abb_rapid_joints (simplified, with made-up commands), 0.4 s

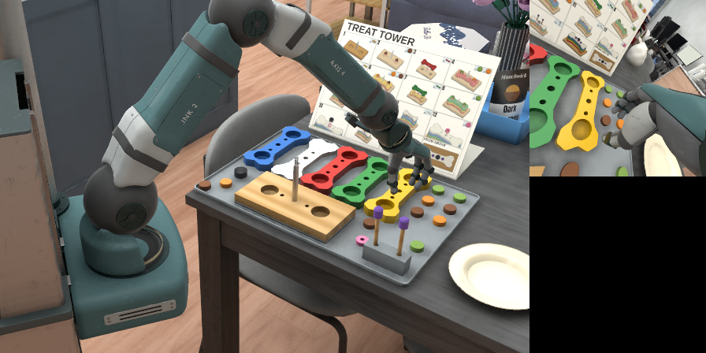R joints -8 32 102 9 0, 656 98 89, -1 0 -100, 99 13 -1, 38, tips 15 20 124, 24 73 125, 6 73 125. Torso joints 518. Base. Camera -29 -864 834, 30 79 -54, 94 -35 2
MoveAbsJ [-7.9,32.1,102.1,9.3,0.2], v10, fine, tool0;
g_MoveTo 38.3;
Set_thumb [15.1,20.0,124.3];
Set_index [23.9,73.2,125.2];
Set_middle [6.1,73.4,124.9];
Set_torso [517.9];
Set_base [0.0,0.0,0.0];

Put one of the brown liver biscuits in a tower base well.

MoveAbsJ [-7.2,41.7,94.1,7.2,-0.1], v200, fine, tool0;
g_MoveTo 38.4;
Set_thumb [15.3,19.7,124.3];
Set_index [23.9,72.9,125.2];
Set_middle [6.1,73.0,124.9];
